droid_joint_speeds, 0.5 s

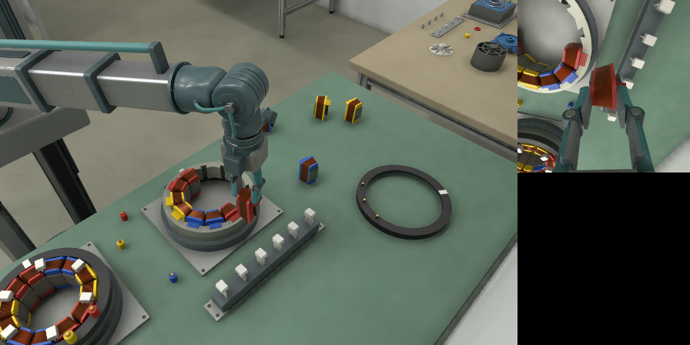R joints -26 99 126 125 0 -99 -85, 685 304 190, 1 0 -100, 94 35 1, 29. Torso joints 658. Base. Camera 1066 -15 767, -51 47 -73, 69 73 -1

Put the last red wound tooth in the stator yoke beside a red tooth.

[-0.13, -0.08, -0.034, -0.034, 0.00, 0.06, -0.10, 0.99, 0.000, 0.000, 0.000, 0.000]
